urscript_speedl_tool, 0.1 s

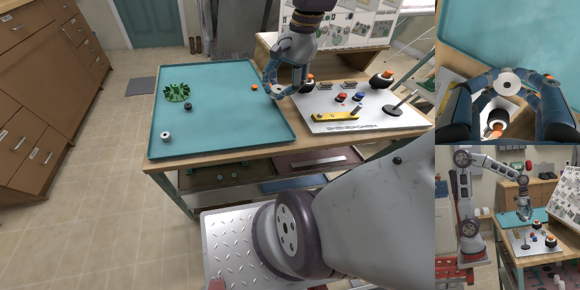R 183 260 386, -1 100 -1, -65 0 76, 22, tips 19 -18 145, 18 19 145, -18 19 145, -18 -20 146. Base. Camera 317, 0 81 58, 100 0 0

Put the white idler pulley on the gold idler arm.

speedl(in_tool([-0.096, -0.177, -0.032, 0.04, -0.04, -0.93]), a=5)
rq_move(241)
set_thumb([0.000, 0.000, 0.000])
set_index([0.000, 0.000, 0.000])
set_middle([0.000, 0.000, 0.000])
set_ring([0.000, 0.000, 0.000])
set_base([0.000, 0.000, 0.00])
